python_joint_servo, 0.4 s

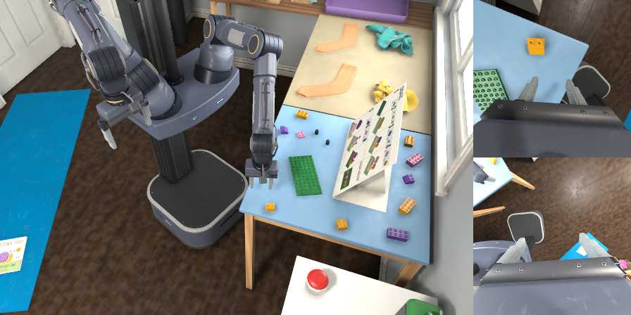R joints 9 -10 -11 102 -21 81 -17, 300 -401 1182, 0 0 -100, 0 -100 0, 110. L joints -23 80 8 64 -35 50 -2, 519 -87 812, 0 0 -100, -80 -60 0, 56. Torso joints 588. Base. Camera 1012 -716 1886, -46 47 -75, 74 67 -3
right.servo_j([0.152, -0.168, -0.190, 1.783, -0.366, 1.412, -0.304])
right.gripper.move(0.110)
left.servo_j([-0.399, 1.403, 0.139, 1.123, -0.612, 0.874, -0.034])
left.gripper.move(0.056)
torso.move(0.588)
base.move(0.000, 0.000, 0.000)

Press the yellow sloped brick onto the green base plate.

left.servo_j([-0.399, 1.517, 0.167, 0.831, -0.573, 1.025, -0.110])
